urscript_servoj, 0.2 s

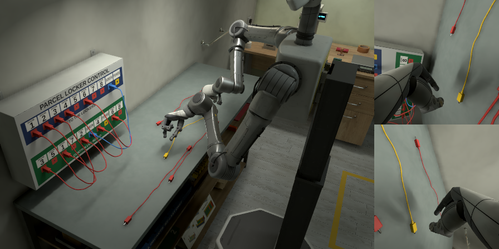R joints 74 44 -119 128 26 -102 103, 502 -229 107, 0 -61 -79, 100 3 -3, 11, tips 15 31 135, 16 70 136, 6 47 80, -11 43 71. L joints 16 17 -46 112 -26 -100 21, 535 193 106, 6 60 -80, -99 15 4, 9, tips 16 -32 134, 16 -69 135, 7 -47 80, -11 -44 71. Torso joints 873. Base. Camera -100 1295 1028, 37 -75 -56, -89 -46 3
servoj([1.2970, 0.7615, -2.0843, 2.2372, 0.4596, -1.7739, 1.8052]) # right
rq_move(229) # right
set_thumb([0.015, 0.031, 0.135]) # right
set_index([0.016, 0.070, 0.136]) # right
set_middle([0.006, 0.047, 0.080]) # right
set_ring([-0.011, 0.043, 0.071]) # right
servoj([0.2724, 0.3004, -0.7986, 1.9569, -0.4529, -1.7538, 0.3740]) # left
rq_move(232) # left
set_thumb([0.016, -0.032, 0.134]) # left
set_index([0.016, -0.069, 0.135]) # left
set_middle([0.007, -0.047, 0.080]) # left
set_ring([-0.011, -0.044, 0.071]) # left
set_torso([0.873])
set_base([0.000, 0.000, 0.0000])

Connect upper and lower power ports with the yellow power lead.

servoj([1.2297, 0.7344, -2.0409, 2.1525, 0.5413, -1.8319, 1.8808]) # right
rq_move(230) # right
set_thumb([0.015, 0.031, 0.134]) # right
servoj([0.2700, 0.2492, -0.7941, 1.8300, -0.5317, -1.7757, 0.4780]) # left
rq_move(230) # left
set_thumb([0.015, -0.032, 0.134]) # left
set_index([0.016, -0.068, 0.135]) # left
set_base([0.000, 0.000, -0.0003])
